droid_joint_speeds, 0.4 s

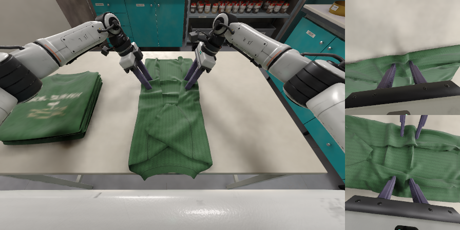R joints 79 16 -72 49 -89 83 -61, 618 -74 821, 1 38 -93, 100 2 2, 49. L joints 84 22 -82 51 -79 79 -61, 617 113 820, 1 -37 -93, 100 3 0, 48. Torso joints 266. Base. Head 0 55. Camera 141 0 1225, 58 0 -82, 0 -100 0

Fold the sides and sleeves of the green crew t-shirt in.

[0.01, -0.01, -0.01, -0.01, -0.01, 0.01, -0.01, 0.67, 0.00, 0.01, 0.00, 0.02, 0.00, -0.01, 0.01, 0.67, 0.000, 0.000, 0.000, 0.000, 0.00, 0.00]
